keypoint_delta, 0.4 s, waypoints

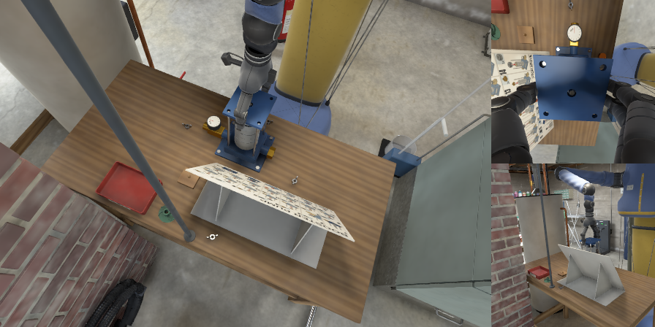R 52 655 479, -1 100 0, 41 1 91, 109, tips 0 -69 177, 15 62 178, -15 62 178. Base. Camera 900, 5 91 42, 100 -6 0

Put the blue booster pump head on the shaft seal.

R500509501506499513493499486t500514501i500490500m500490500 B500500500
